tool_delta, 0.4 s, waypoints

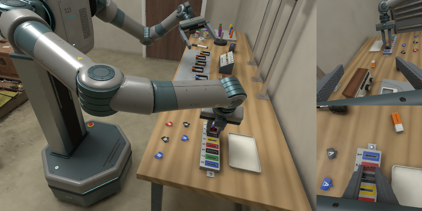R 228 520 561, 9 91 40, 97 1 -24, 29. L 225 310 958, 29 35 -89, -95 21 -23, 128. Camera 1284, 2 59 81, 100 -3 0

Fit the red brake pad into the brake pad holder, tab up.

R500500501501492500471 L500500500500500500500
